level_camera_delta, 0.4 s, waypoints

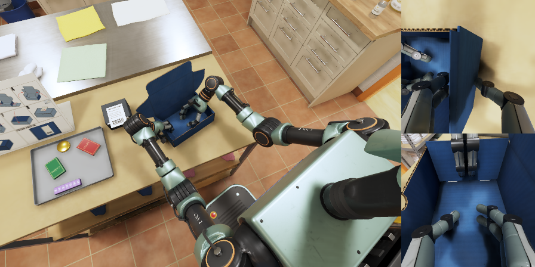R -57 874 463, -57 70 -43, -61 -1 79, 30, tips 0 -24 146, 12 23 147, -12 23 147. L -153 867 388, 32 91 26, -70 41 -58, 26, tips 0 19 143, 12 -23 145, -12 -24 146. Base. Camera 1780, 2 91 41, 100 -2 0

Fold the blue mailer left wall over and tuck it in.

R499509500499501499507t500500500i500501501m500514503 L498508500492500510479t500491498i500511498m500515497 B500500500
